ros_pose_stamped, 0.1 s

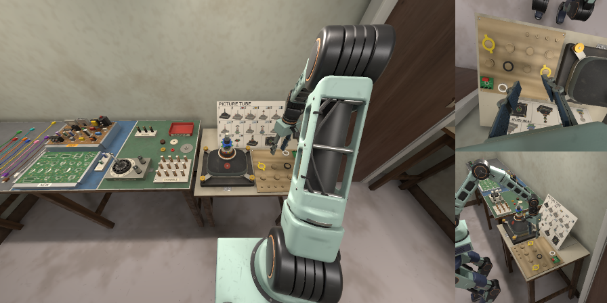R 527 -129 165, -1 1 -100, -43 90 1, 55. Base. Camera -2 135 753, 66 0 -75, 0 -100 0
pose: {position: {x: 0.5271, y: -0.1295, z: 0.1652}, orientation: {x: 0.221, y: -0.975, z: -0.003, w: 0.002}}
gripper: {position: 0.0551}
base: {forward: 0.0000, left: 0.0000, turn_left: 0.000}

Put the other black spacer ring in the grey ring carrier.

pose: {position: {x: 0.5282, y: -0.1668, z: 0.1297}, orientation: {x: 0.200, y: -0.980, z: 0.001, w: 0.001}}
base: {forward: -0.0002, left: 0.0000, turn_left: 0.000}
